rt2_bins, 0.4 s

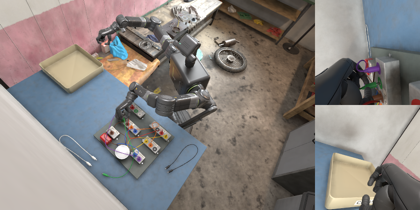R 539 -435 189, 37 21 -91, 93 0 38, 11, tips 17 28 106, 18 66 108, 6 43 74, -10 40 66, -21 39 59. L 550 160 79, 11 80 -59, -99 8 -7, 1, tips 16 -35 107, 18 -56 109, 6 -45 63, -10 -43 56, -22 -42 51. Base. Camera 651 650 1103, -29 -44 -85, -92 36 13

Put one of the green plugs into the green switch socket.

0 128 128 128 128 128 128 225 128 128 128 128 128 128 128 128 128 128 128 128 128 128 128 128 128 127 128 128 128 255 128 132 130 128 125 130 128 128 128 128 128 128 128 128 127 128 128 128
